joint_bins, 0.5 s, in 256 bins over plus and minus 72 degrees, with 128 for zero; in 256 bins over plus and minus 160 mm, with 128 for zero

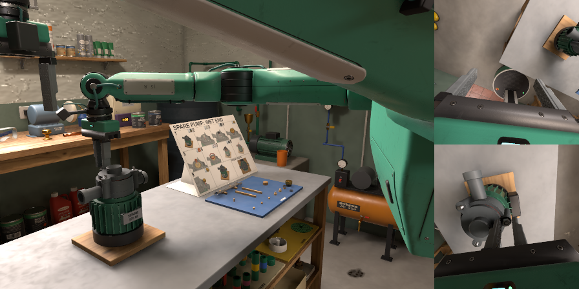R joints 89 12 -87 43 -93 91 138, 801 -144 1036, 0 1 -100, 95 -30 0, 21. L joints 114 33 -99 81 -71 97 -133, 657 194 1225, 0 0 -100, 0 -100 0, 110. Torso joints 687. Base. Camera 228 518 1265, 33 -92 -21, -94 -34 -1

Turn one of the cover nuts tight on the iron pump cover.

128 128 127 129 129 127 26 48 128 128 128 128 128 128 128 255 128 128 128 128
